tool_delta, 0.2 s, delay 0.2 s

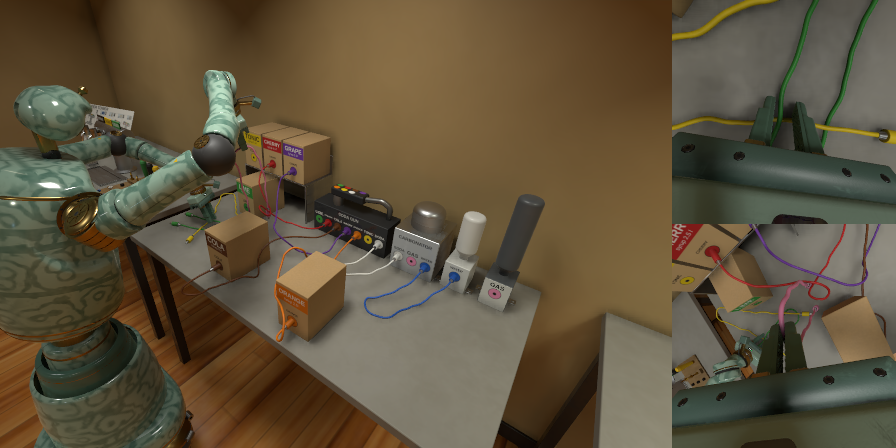R -290 346 1057, 12 92 38, 56 25 -79, 5. L -492 710 1198, 30 95 -6, -20 0 -98, 22. Base. Camera 732, 2 51 86, 100 -4 0

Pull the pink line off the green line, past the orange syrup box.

R508464437511511542495 L500499496500500500500 B500500500
